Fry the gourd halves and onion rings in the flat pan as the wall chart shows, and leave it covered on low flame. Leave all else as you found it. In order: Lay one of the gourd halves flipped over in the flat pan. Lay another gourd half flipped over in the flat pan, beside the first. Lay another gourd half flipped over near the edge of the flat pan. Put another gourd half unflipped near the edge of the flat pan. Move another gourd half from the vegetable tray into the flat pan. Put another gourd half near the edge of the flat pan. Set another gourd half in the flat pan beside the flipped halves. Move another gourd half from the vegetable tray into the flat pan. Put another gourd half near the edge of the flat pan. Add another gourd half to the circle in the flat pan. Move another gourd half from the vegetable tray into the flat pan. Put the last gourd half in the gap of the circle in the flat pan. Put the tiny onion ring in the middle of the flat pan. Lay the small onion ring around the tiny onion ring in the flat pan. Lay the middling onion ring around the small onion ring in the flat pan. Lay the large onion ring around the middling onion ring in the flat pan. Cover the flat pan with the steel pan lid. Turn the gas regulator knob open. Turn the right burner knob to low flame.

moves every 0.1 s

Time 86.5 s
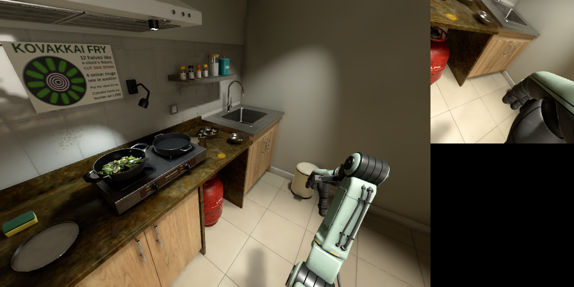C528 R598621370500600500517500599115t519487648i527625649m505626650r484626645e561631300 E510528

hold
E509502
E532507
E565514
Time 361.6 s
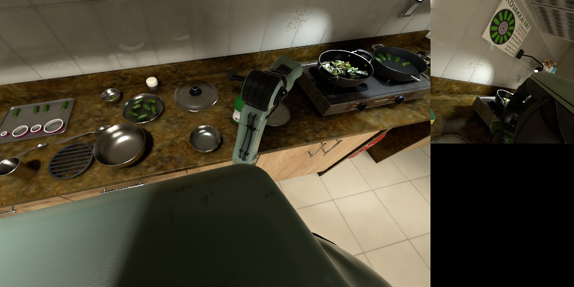C557 R553594370521588543560454565009t522536629i524574631m508554576r487552567e526641301 E576558

B566500505
B566501505
B565501505
B564500503
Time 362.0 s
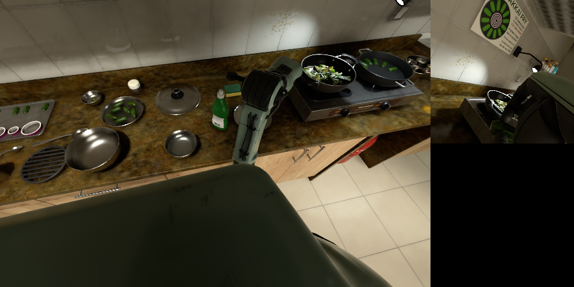C558 R553594370521588543560454565009t522536629i524574631m508554576r487552567e523641300 E576558

B563500503
B562500505
B560500505
B558500504
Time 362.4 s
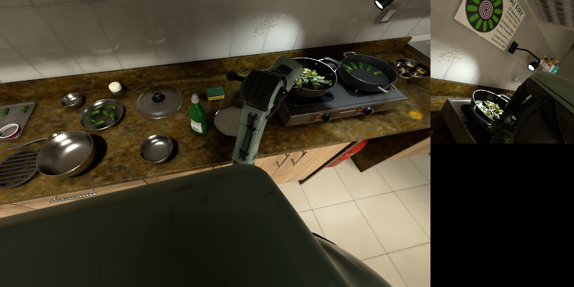C558 R553594370521588543560454565009t522536629i524574631m508554576r487552567e526641300 E576558

B557500505
B555500504
B554500504
B552501504
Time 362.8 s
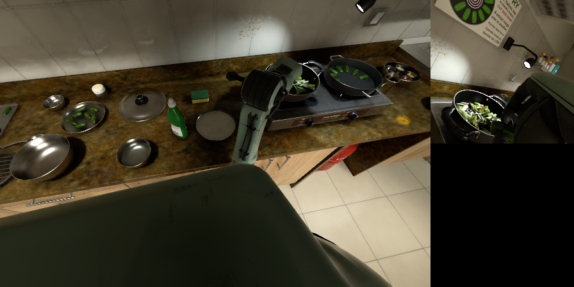C558 R553594370521588543560454565009t522536629i524574631m508554576r487552567e523641300 E576558

B550501504
B547500502
B545500501
B543500503
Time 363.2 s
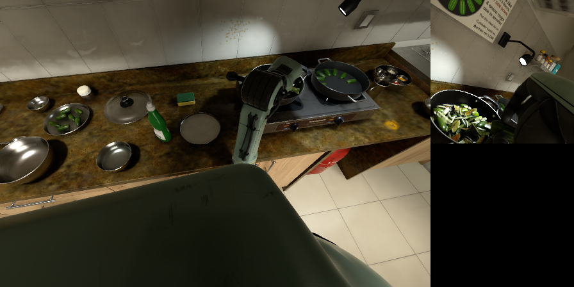C558 R553594370521588543560454565009t522536629i524574631m508554576r487552567e523641300 E576558

B540500503
B537500503
B535500503
B533500503
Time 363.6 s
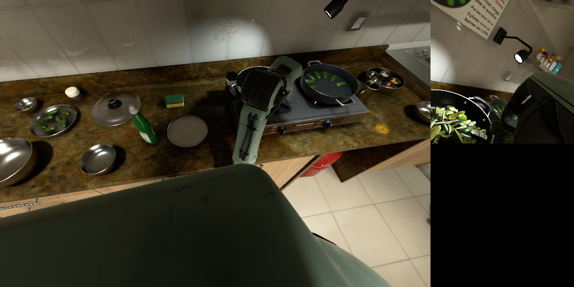C558 R553594370521588543560454565009t522536629i524574631m508554576r487552567e523641300 E576558

B530500502
B527500502
B524500502
B521500501
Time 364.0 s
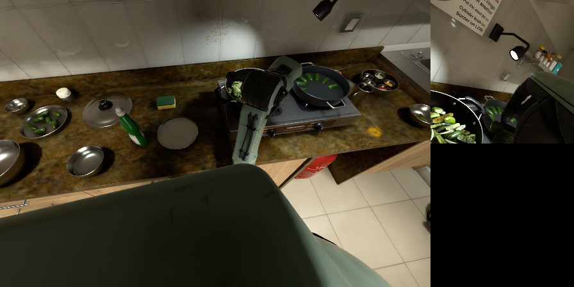C558 R553594370521588543560454565009t522536629i524574631m508554576r487552567e523641300 E576558

B518500501
B515500501
B512500501
B509500501
